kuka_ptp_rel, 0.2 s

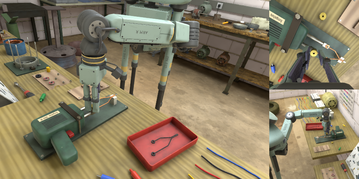R joints -46 113 85 88 67 96 -141, 760 -9 972, 0 0 -100, -99 -12 0, 26. Torso joints 609. Camera 1180 226 1336, -82 -21 -53, -31 95 11

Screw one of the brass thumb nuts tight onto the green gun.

PTP_REL {A1 -0.14, A2 2.06, A3 2.14, A4 -0.03, A5 -2.10, A6 -1.91, A7 -18.94}
